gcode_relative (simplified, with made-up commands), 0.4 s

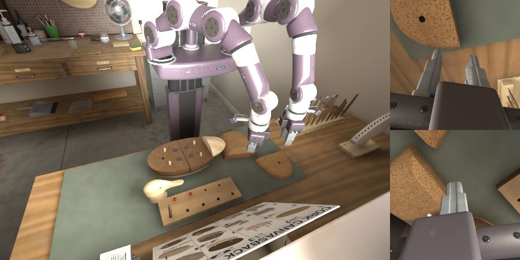R 512 37 124, -1 7 -100, 81 -58 -5, 0. L 518 220 125, 5 9 -99, -90 44 0, 36. Base. Camera 871 -379 644, -69 32 -65, 39 92 4

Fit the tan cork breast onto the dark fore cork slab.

T1 G91 G1 X19.4 Y35.5 Z0.6 A0.7 B-0.1 C2.7 S0.0
T2 G91 G1 X21.8 Y47.1 Z0.2 A1.2 B-0.2 C11.2 S36.2
